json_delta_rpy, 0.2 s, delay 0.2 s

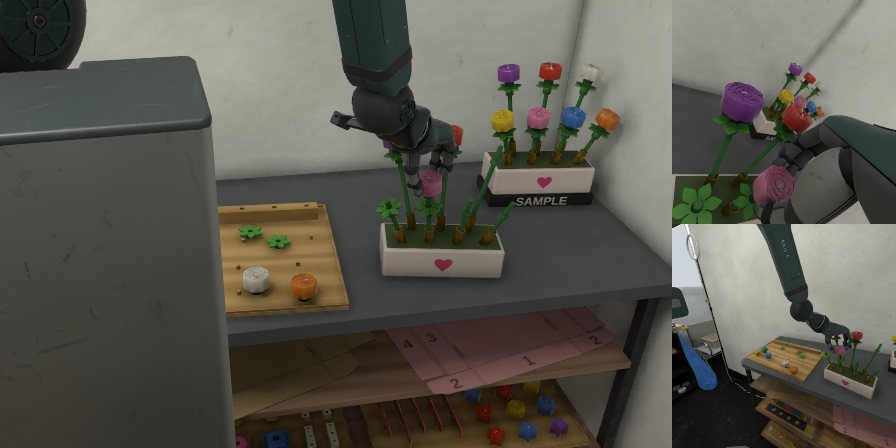R 442 -483 188, 19 -16 -97, 52 -82 24, 33, tips 15 23 124, 24 71 125, 7 71 125. Base. Camera -433 -96 669, 83 -23 -51, -26 -97 2

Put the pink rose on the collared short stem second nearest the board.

{"arm": {"position": {"x": -0.2, "y": -0.2, "z": -2.2}, "rotation": {"roll": -0.2, "pitch": -0.4, "yaw": -0.5}, "grip": 0.19}}
